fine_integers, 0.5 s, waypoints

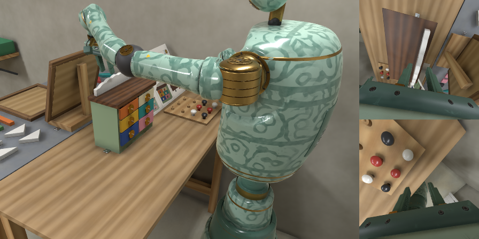R 292 -378 100, -10 2 -100, -58 -81 4, 45. L 621 94 314, 2 -26 -96, 100 8 0, 35. Base. Camera -162 887 716, 43 -76 -49, -86 -51 5
29191,-37821,9976,29773,-9518,-1532,4521,62066,9384,31375,19886,21549,-2616,3540,0,0,0

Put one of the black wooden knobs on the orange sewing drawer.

32858,-31693,8181,30852,-5567,-1584,4521,60268,17716,31882,19787,21639,-2578,3540,7,9,0
